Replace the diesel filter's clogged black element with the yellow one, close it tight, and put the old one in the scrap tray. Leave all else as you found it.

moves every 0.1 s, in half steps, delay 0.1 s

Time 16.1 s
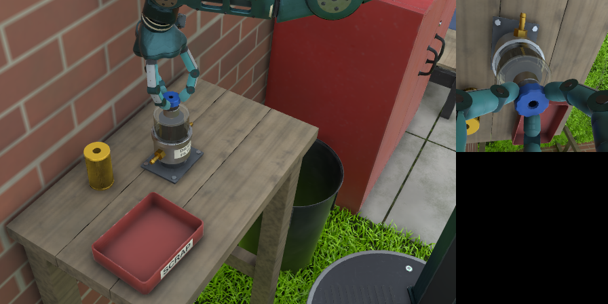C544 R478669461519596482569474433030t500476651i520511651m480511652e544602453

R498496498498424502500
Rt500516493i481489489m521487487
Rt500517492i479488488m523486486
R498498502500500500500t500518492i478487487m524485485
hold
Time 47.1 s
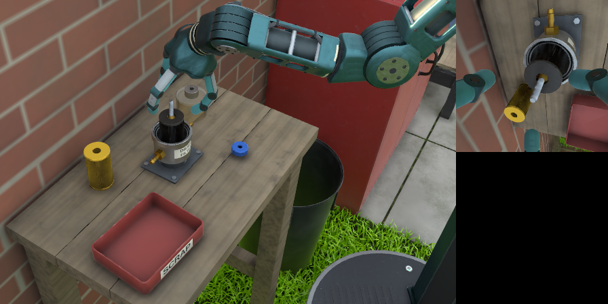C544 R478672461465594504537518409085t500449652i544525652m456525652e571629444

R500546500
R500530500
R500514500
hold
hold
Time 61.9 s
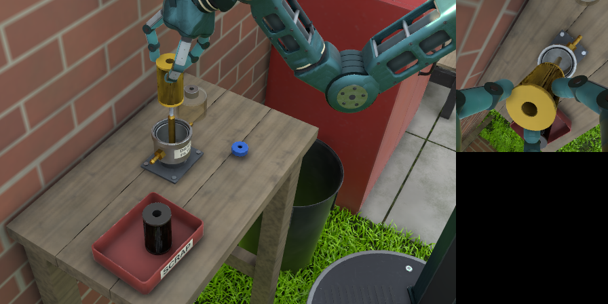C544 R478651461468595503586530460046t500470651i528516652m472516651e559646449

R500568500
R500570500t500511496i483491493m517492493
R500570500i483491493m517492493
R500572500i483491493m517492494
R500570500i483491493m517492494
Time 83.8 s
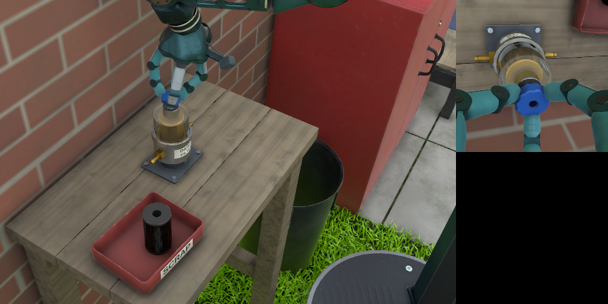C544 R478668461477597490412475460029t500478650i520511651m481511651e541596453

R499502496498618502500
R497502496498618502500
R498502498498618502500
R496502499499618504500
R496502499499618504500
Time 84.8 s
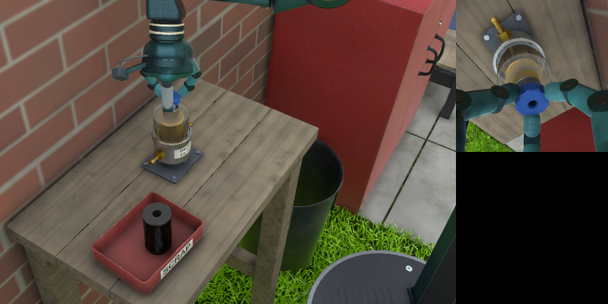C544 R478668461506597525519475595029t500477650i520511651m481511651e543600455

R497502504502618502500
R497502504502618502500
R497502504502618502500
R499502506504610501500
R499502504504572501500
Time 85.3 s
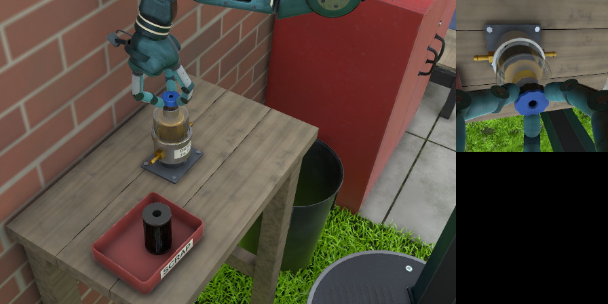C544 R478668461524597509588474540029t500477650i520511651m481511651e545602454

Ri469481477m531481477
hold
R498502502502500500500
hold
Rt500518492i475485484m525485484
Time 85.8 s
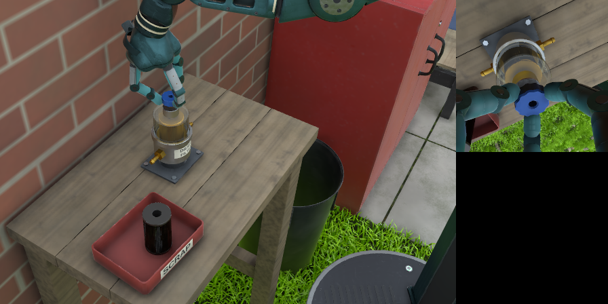C544 R478668461525597502596475510029t500477650i520511651m481511651e546603454

R498500502t500506498i491494496m509494496
R500498502500496498500t500499500i501500500m499500500
R500498502500494498500t500499500
R500500502500486500500t500499500i501501500m499501500
R500500500502446500500t500498500i501501500m499501500
R502498498500404500500t500497500i502501500m498501500
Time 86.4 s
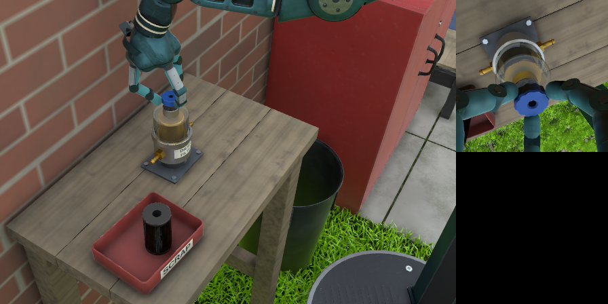C544 R478668461525597505595474518034t500475650i522513652m478513652e545603454

R501498496500380500500m499501499
R502500498500376500500
R502498498500374500500
R502498498498374500500
R502500500498374500500t500499501i503502500m497502501
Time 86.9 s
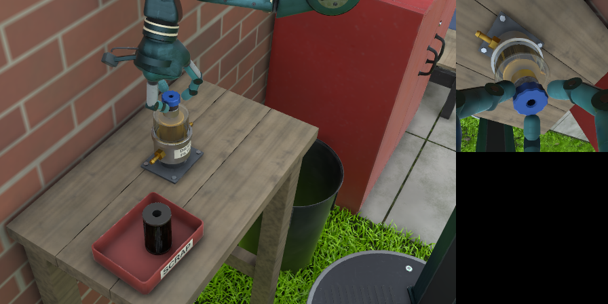C544 R478668461508596525530473592038t500472650i523513652m477514651e544601454

R504500501500376500500t500498501
R504498501500376500500t500498502i503502501m497502501
R502500500500376500500t500498501
R502500502500376498500
R502500502500374498500
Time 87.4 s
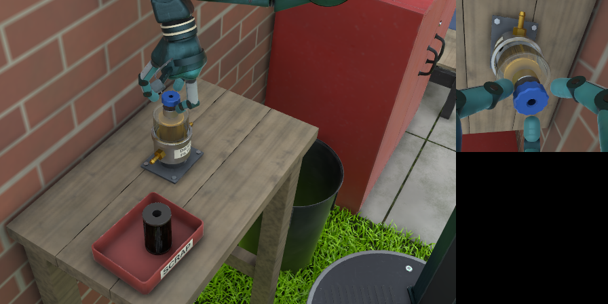C544 R478668461481596518431474567045t500469652i527516653m473515652e542597455

R502500502500374500500t500499500
R500498502500374500500
R501498504500376500500
R498498502500376500500
R498502502502376500500
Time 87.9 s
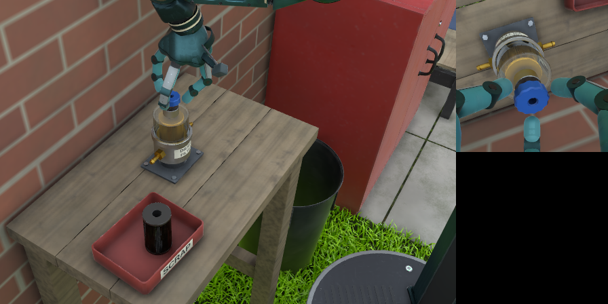C544 R478668461475596490410474466046t500468652i527516653m473515652e541596454

R498500500502374500500
R498502500500374500500
R496500501500376500500
R496500501502376500500
R498500498502376500500
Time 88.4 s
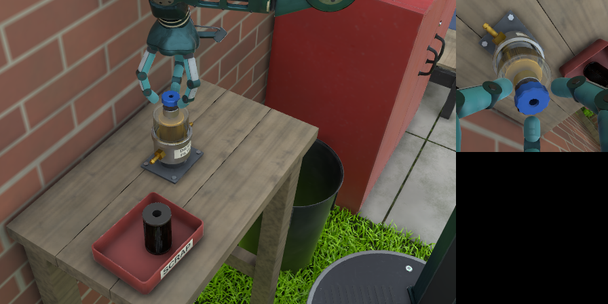C544 R478668461498596474491474404046t500468652i527516653m473515652e543599453

R498500498500374500500
R496500499500376500500
R498502498500376500500
R498500498500384502500
R498500500500424502500
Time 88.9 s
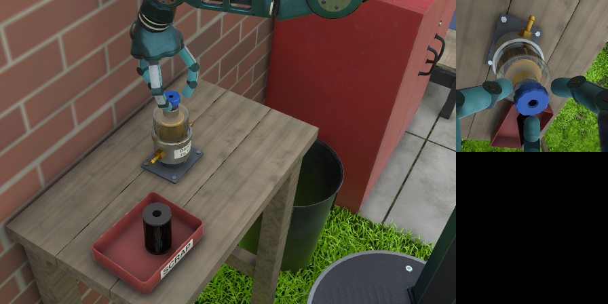C544 R478668461523596487582474450046t500468652i527516653m473515652e544602453

hold
hold
hold
R502500500t500504500i495497500m504498500
R502500500500502500500
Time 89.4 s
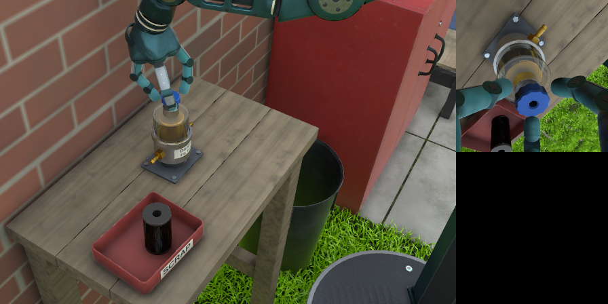C544 R478668461524597492592474469046t500468652i527516653m473515652e545603453

R502500500500504500500t500504500i495497500m504498500
R500500500500508500500t500504500i496498499m504498500
R500500500500510500500t500504500i497498500m504498500
R500500500500520500500t500504500
R502500502500558500500t500504499i492495497m508496497
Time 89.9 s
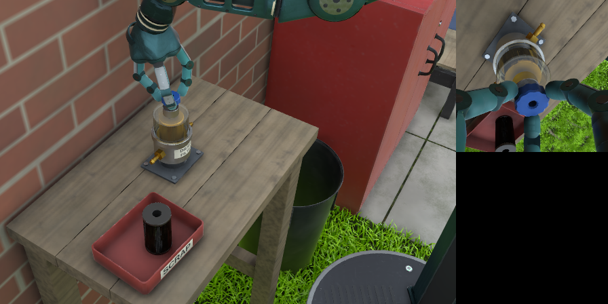C544 R478668461524597491590474464034t500475652i521512653m478513653e545603453

R503500504500596498500t500511495i482490491m517490491
R504500503500618500500t500516492i478487487m521488488
R504500501500624500500t500511495i484491491m516491492
R504498501500624500500t500512495i483490491m517490491
R504498501500624500500t500514494i480488489m520488489
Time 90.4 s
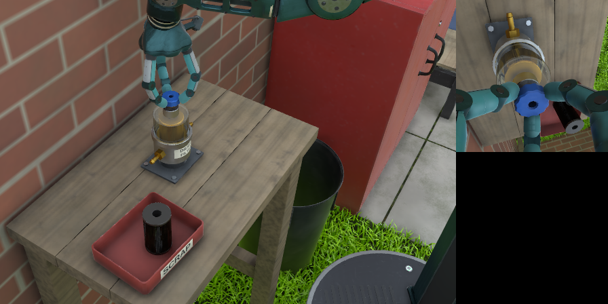C544 R478668461507597475526474407030t500476651i519511652m480512652e544602453

R504498499500624500500t500516493i478487487m522487488
R502498500500624500500
R502498498500624498500t500515493m521488488
R502498498500624500500
R502498498498624500500
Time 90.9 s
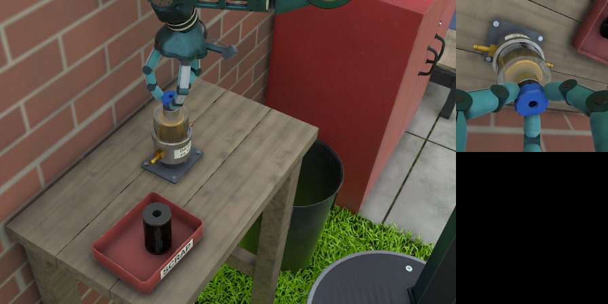C544 R478668461481597483428475435030t500476651i519511652m480512652e542597453

R502498498498624500500
R500498498498624500500
R498498498498624500500
R498498498498624502500
R498498498500626502500
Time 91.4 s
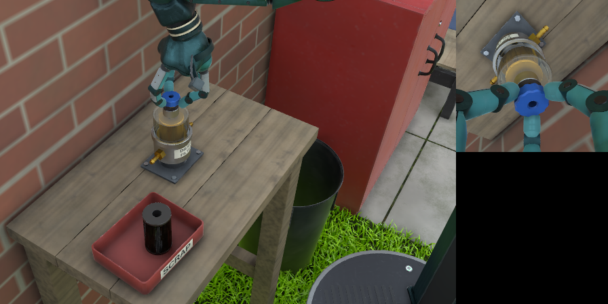C544 R478669461476597510410474534030t500476651i519511652m480512652e540595454

R496498499498626502500
R496498501498626502500
R496498501498624502500
R496498503500624502500t500516493m521488488
R496498503500626502500
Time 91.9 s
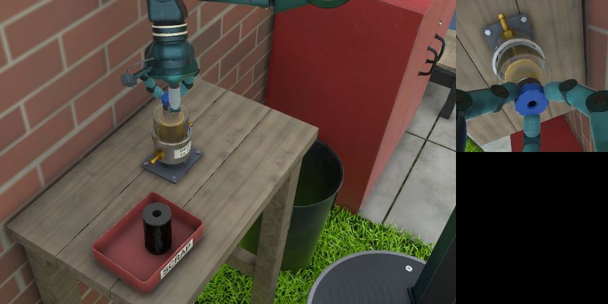C544 R478669461499597526491474596030t500476651i519511652m480511652e542598455

R496498503500626502500
R497498504501626504500
R499498504501624504500
R499498504502624502500
R499498504502618502500
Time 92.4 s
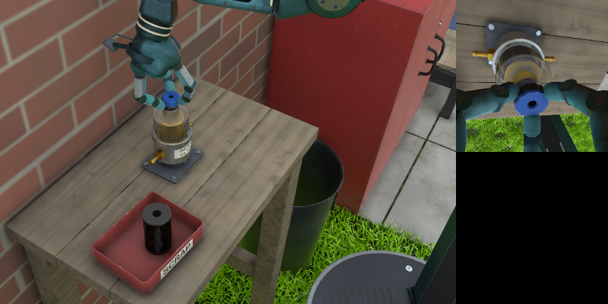C544 R478669461523597513582474551030t500476651i519511652m480511652e545602454

R499498504502576502500
hold
R500498500500504502500t500513494i481488489m518489490
Rt500511496i484490491m515491492
Rt500510496i485490492m514491493
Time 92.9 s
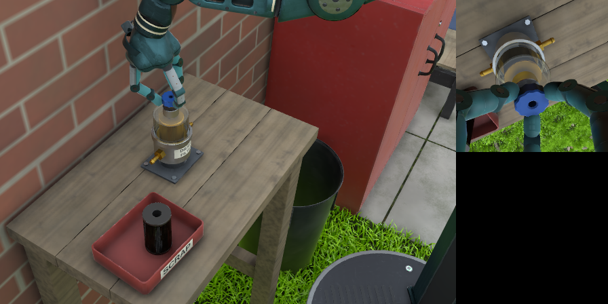C544 R478669461526597502596474510030t500476651i519511652m480512652e545603454

Ri484490492
Ri484490492
hold
R500498500
hold
Ri485490492
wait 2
Rt500505498i492495496m507495497
R500498500500498500500t500499500i499500500m501500500
R500498500500496500500i501500500m499500500
R500498500500486500500t500499500i501501500m499501500
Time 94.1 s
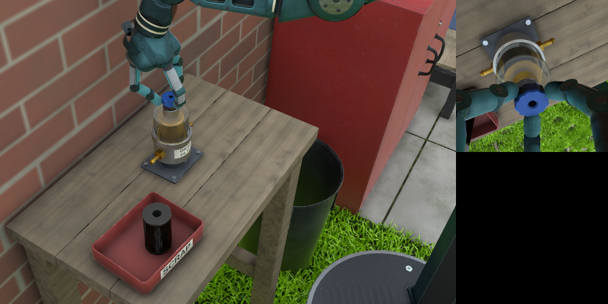C544 R478668461525597503596475511033t500475652i521512653m479512653e545603454

R502498498502446500500t500498500i501501500m499501500
R502500498502404498500t500497500i502501500m498501500
R503500496500380498500t500496500i503502500m497502500
R504500497498376500500
R504500497498374500500t500499500i503502499
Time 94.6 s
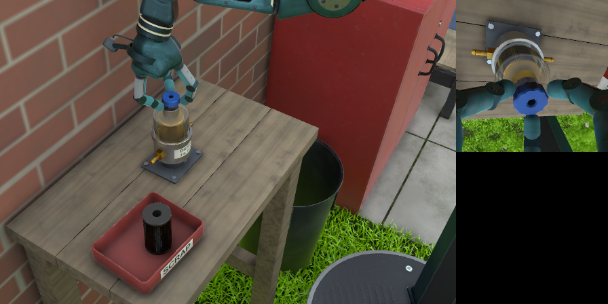C544 R478668461518596519567473570040t500471652i524514653m476514653e545602454

R502500500500374500500i502501500m499501500
R502498500500374500500i502501500
R504500499500376500500t500500501
R504500501500376500500t500499501
R502500502500376498500
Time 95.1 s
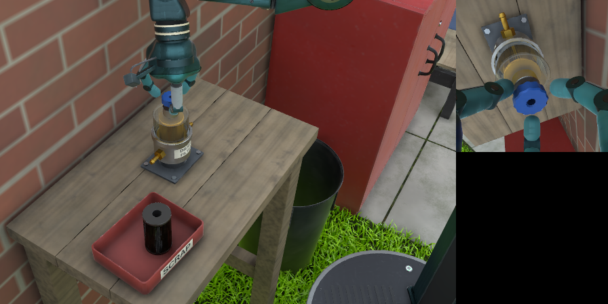C544 R478668461487596524456473586044t500470653i526515652m474515653e542598455

R502500502500376498500
R502498502500374500500
R502500502500374500500
R500498502500376498500
R500498502500376498500
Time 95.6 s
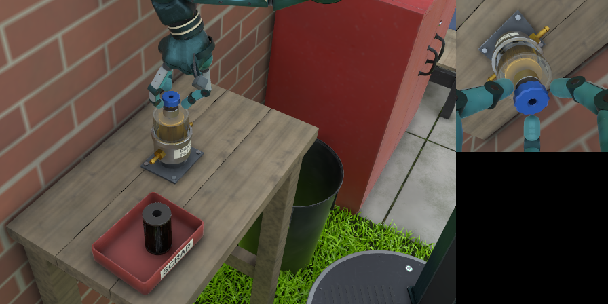C544 R478668461474596502404474508044t500469653i526515652m474515653e541596454

R498500502500376500500
R498502502500374500500
R498500502500374500500
R498500502500376500500
R498500500502376500500
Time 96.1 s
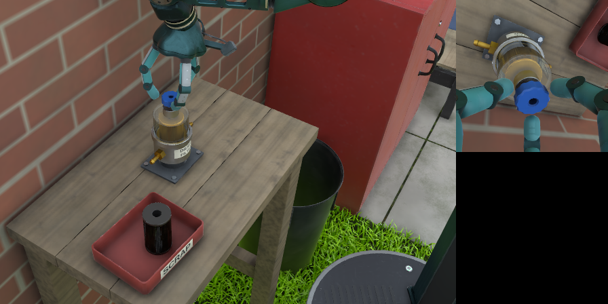C544 R478668461487596477451474417044t500469653i526515652m474515653e541597453

R496500499502376502500
R496500499500376500500
R498500498500376500500
R496498499500374500500
R497502496500374502500
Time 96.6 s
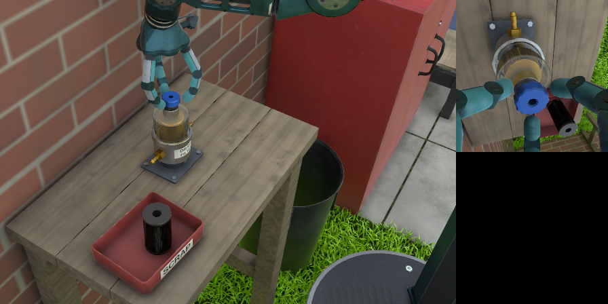C544 R478668461515596478553474419044t500469653i526515652m474515653e544601453

R498500498500384502500
R500502500500426502500
hold
R502500502500496500500
hold
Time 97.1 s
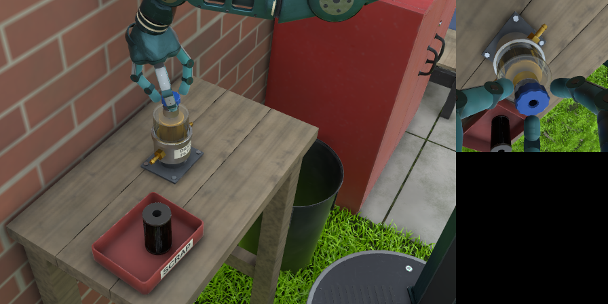C544 R478668461524597492592475470044t500469653i526515652m474515653e545603453

R500500500t500503500i498499500m503498500
Rt500506500i496498500m505497500
R500500500500502500500
R500500500500506500500t500505500i496498500m504498500
R502500500500514500500t500504498i495497498m506497497
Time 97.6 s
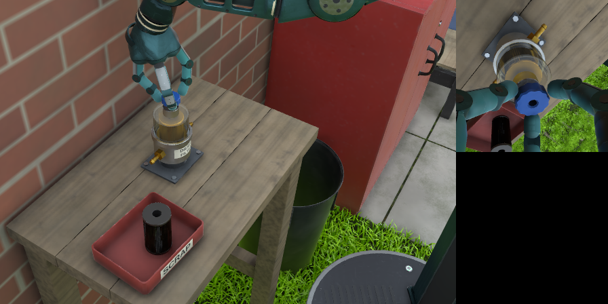C544 R478668461524597492592475469035t500474653i523513652m478513653e545603453

R502500502500554498500t500511495i487492494m515491493
R504500503500596498500t500513495i485492493m516491492
R504498503500620500500t500514494i485491493m516490492
R504498503500626500500t500514494i485491492m517490491
R504498501500626500500t500516493i483490491m519489490
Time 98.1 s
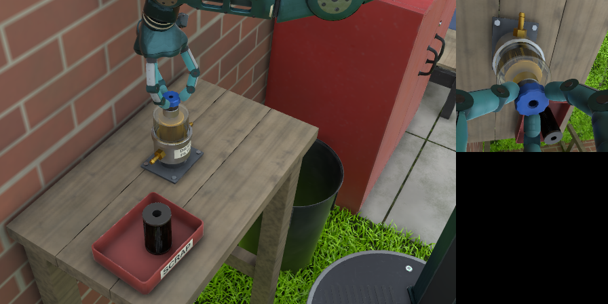C544 R478669461513597478550474417030t500476652i520512651m480512652e545602453

R506498499500624500500t500517492i481489489m521488488
R506498499500624500500i480488489m522487487
R504498497500626498500
R504498497500626498500t500518492m522487487
R504498497500624500500
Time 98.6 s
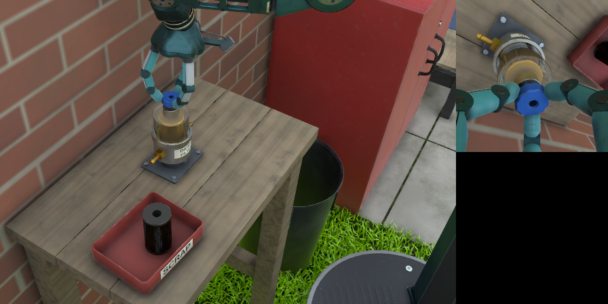C544 R478669461486597478447474419030t500477652i520512651m480511652e543599453

R501498496500624500500
R501498496498624500500
R499498496498624500500
R497498496498626500500
R497498496500626500500
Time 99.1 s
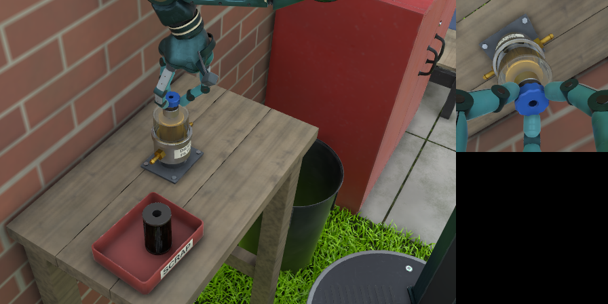C544 R478669461475597503404474512030t500477652i520512651m480511652e541595454

R498498498500626502500
R496498499500624502500
R496498499500626500500
R494498501500626500500
R494498501500624502500
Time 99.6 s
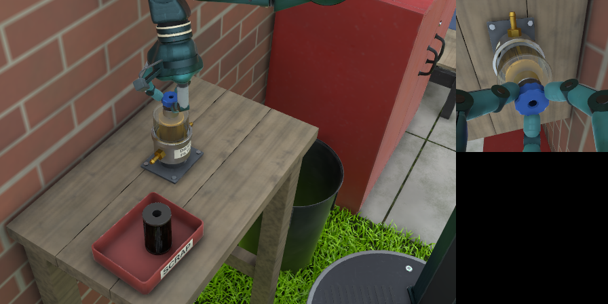C544 R478669460493597525469474592030t500477652i520512651m480511652e542597455

R496498503500624502500
R496498503500624502500
R497498504500626500500
R497498504502626500500
R499498504502624500500
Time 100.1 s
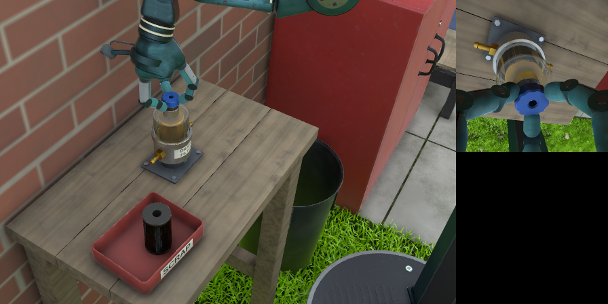C544 R478669461519597517569474567030t500477652i520512651m480511652e544601455

R499498504502616502500
R499498504500576502500
R500498502m522486487
Rt500517492m522486487
Rm521486487
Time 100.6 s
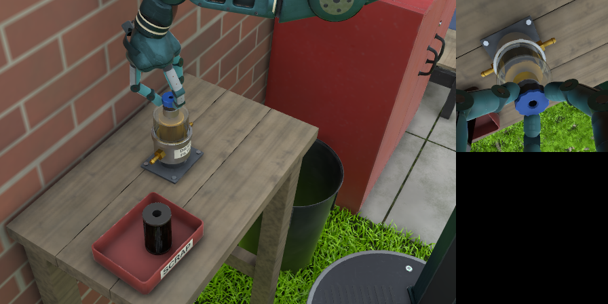C544 R478669461525597502596475510030t500477652i520512651m480511652e546603454

Rt500513494i485491492m516489491
Rt500504499i495497498m506496498
R500498500500496498500t500499500i501500500m499500500
R500498500500494498500t500499500
R500500500500486498500t500499500i501501500m499501500
R504500497500446498500t500498500i502501500m499501500
R504500497500402500500t500496500i503502500m498501500
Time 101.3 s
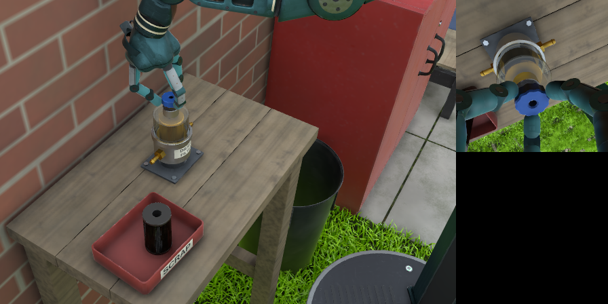C544 R477669461525597504596474514035t500475652i522513652m477513653e545603454

R503500496500380500500i502501500m498501499
R505500495500376500500m498501499
R504500497500374500500t500499500i501501500m498501500
R504502499500374500500t500499500i502501500
R502500500500374500500t500499500
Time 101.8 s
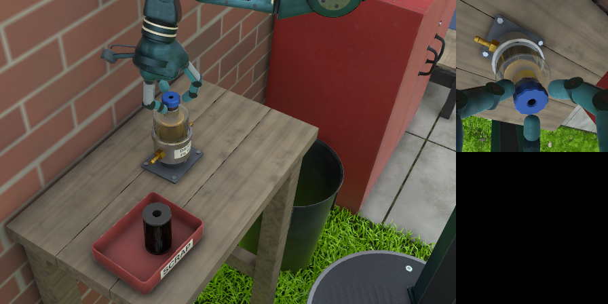C544 R478669461510596524540474588041t500471652i524514652m475514652e544601454

R504500499500376498500m499501500
R504498501500376498500
R504498501500376498500t500499500
R502500502500376500500
R500500502500374500500
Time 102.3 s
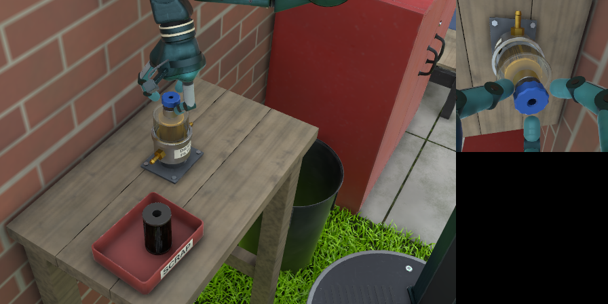C544 R478669461483596520438474574044t500470652i526515652m474515652e542597455

R502500502500374498500
R500498502500376498500
R500498502500376500500
R498500502500376500500
R498500502500374500500
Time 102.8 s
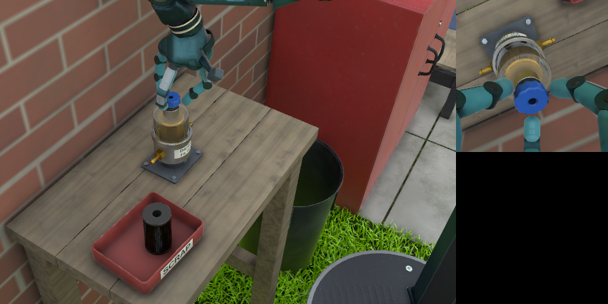C544 R478669461475596491410474467045t500469652i526515652m474515652e541596454

R496500503500374500500
R498502502502374500500
R498500500502376500500
R498500498500376500500
R496500499500376500500
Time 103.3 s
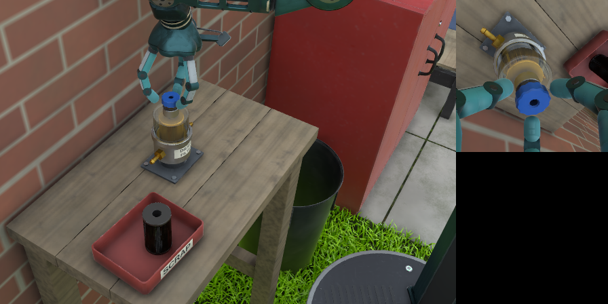C544 R478668461498597474491474404045t500469652i526515652m474515652e543599453

R496500499500374500500
R496500499500374502500
R498500498500376502500
R500500498500384502500
R498500498500426502500
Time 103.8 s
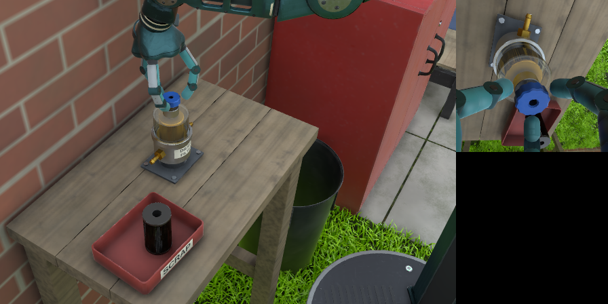C544 R478669461521596484577474441045t500469652i526515652m474515652e545602453

R500500500500470500500
hold
hold
hold
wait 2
R502502502
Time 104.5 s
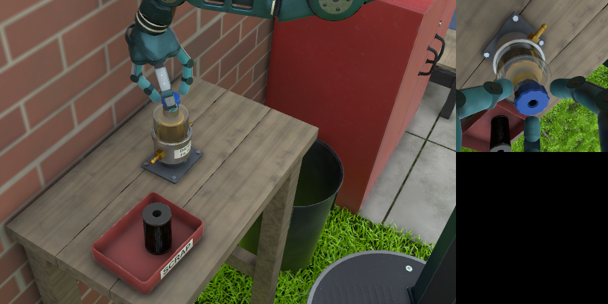C544 R478669461525597492592474470045t500469652i526515652m474515652e545603453

hold
hold
hold
R500500500500502500500t500504500i497498500m504498500
hold
R500500500500504500500t500504500m504498500
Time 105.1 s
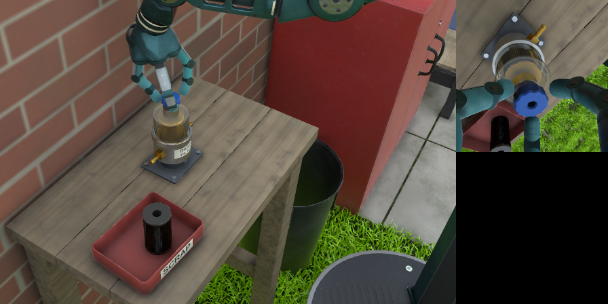C544 R478669461525597492591474469041t500471652i525514652m475514652e545603453

R500500500500514500500t500504500i497498500m504498500
R502500500500554500500t500504500
R502500502500596500500t500499500i497498501m500500501
R504500503500620500500t500510496i488493495m513493494
R504500503500626500500t500521490i476486486m526485485
